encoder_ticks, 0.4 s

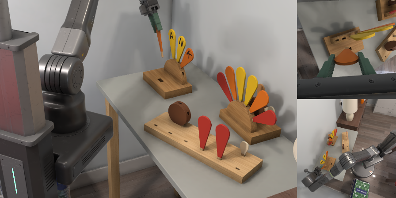R joints -8 60 47 -26 92 -119, 693 -70 219, -25 -48 -84, -69 -52 51, 50. Torso joints 481. Base. Camera -984 -744 934, 79 34 -51, 40 -92 1
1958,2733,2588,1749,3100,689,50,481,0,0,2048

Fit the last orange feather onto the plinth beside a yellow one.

1957,2781,2528,1696,3104,548,40,481,0,0,2048
